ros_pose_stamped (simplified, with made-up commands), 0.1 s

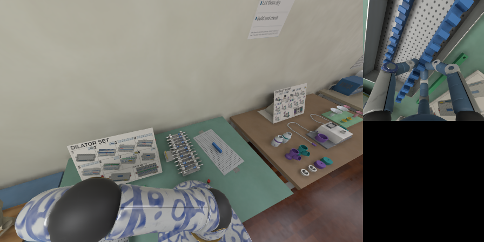R 196 495 83, -8 1 -100, 100 2 -8, 11, tips 0 -19 146, 9 7 143, -8 7 143. Base. Camera 17 123 769, 67 -25 -70, -34 -94 0
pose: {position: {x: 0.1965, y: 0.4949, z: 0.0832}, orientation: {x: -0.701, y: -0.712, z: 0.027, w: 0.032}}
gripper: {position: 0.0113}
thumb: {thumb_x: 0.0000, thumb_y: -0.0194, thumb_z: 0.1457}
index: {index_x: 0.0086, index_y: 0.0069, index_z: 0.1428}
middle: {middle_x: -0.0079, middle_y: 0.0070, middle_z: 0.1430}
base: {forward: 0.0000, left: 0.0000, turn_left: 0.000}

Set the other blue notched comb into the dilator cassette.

pose: {position: {x: 0.1973, y: 0.4941, z: 0.0739}, orientation: {x: -0.701, y: -0.712, z: 0.014, w: 0.033}}
gripper: {position: 0.0000}
thumb: {thumb_x: 0.0000, thumb_y: -0.0015, thumb_z: 0.1367}
index: {index_x: 0.0092, index_y: -0.0047, index_z: 0.1396}
middle: {middle_x: -0.0096, middle_y: -0.0041, middle_z: 0.1408}
